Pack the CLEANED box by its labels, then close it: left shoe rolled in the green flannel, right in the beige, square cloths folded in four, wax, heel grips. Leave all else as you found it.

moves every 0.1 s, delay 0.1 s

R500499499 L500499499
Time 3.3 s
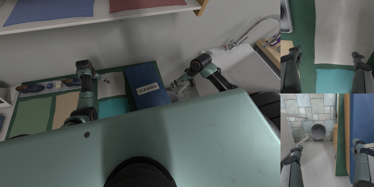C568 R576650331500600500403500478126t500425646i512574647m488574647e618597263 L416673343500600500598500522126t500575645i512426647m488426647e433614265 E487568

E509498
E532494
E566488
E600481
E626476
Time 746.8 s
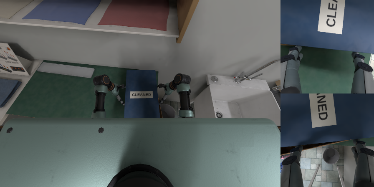C566 R540670325460592498504504600126t500425645i512574647m488574647e564625247 L467670324540592500509497400126t500575645i512425646m488426646e445625244 E500566

R495499504500497501500 L504499493500494498500
R494499504501497501500 L503499493501494498500
R494499504501497501500 L503499494501494499500
R495499503500498501500t500502501 L504499494500495499500
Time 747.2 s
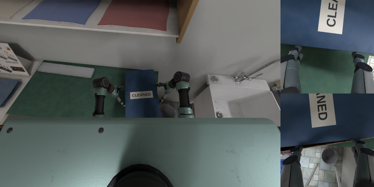C566 R539670328460592496497503600126t500424645i512574647m488574647e563624251 L467670321540592503515497401126t500576645i512426647m488426646e444625240 E500566

L504498497500496499500
Lt500497501
Rt500503501
Ri500499500
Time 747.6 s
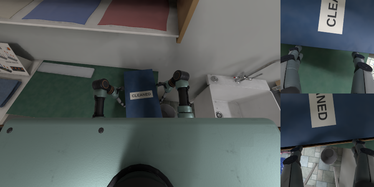C566 R539670329460592495494503600126t500424646i512574647m488574647e563624253 L467670320540592504519497402126t500575645i512426647m488426646e445625238 E500566

hold
R495498499500501500500 L504500500500498498500
R496498499499501499500 L504501500499498497500
R496497499499502499500 L504502500499498497500
R496497499498502499500 L504502500499498497500
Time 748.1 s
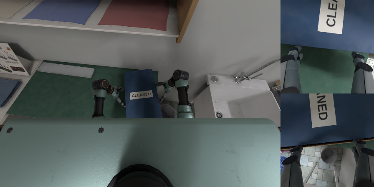C566 R539669329462592494494504600126t500425646i512574646m488574647e562624253 L467670320541591504519496402126t500575645i512426646m488426646e444625238 E500566

R496497500498502499500i500498501 L505502500498498497500
R496497500499501499500 L505501500498498497500
R496497500499501498500 L505501500499498496500
R496497499499502498500 L504502500499498496500
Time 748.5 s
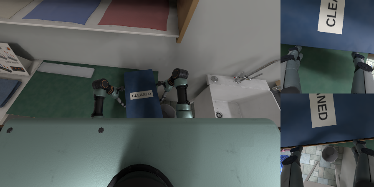C566 R539668329464593491493507600126t500425646i512574646m488574647e561624255 L468671320543590502519493402126t500575645i512426646m488426646e443625239 E500566

R497498498499502499500 L505501499
R498498497 L506500499
R499499496i500498501 L507499497i500504501
R500499495 L508498497
